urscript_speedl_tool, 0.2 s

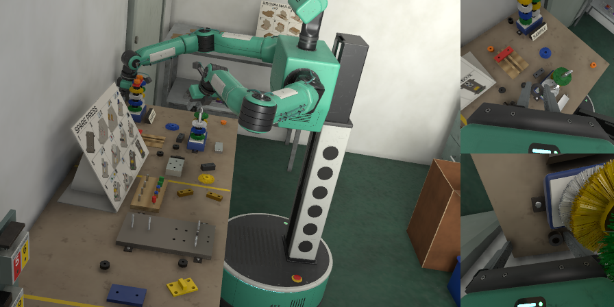R -335 958 2211, -10 100 0, -4 0 -100, 110. L -21 781 1869, -31 82 48, 84 1 54, 26. Base. Camera 1771, 7 46 89, 99 -15 0

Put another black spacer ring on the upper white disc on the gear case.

speedl(in_tool([0.000, 0.000, 0.000, 0.00, 0.00, 0.00]), a=5) # right
rq_move(0) # right
speedl(in_tool([0.070, 0.139, -0.009, -0.35, -0.03, 0.44]), a=5) # left
rq_move(254) # left
set_base([0.000, 0.000, 0.00])
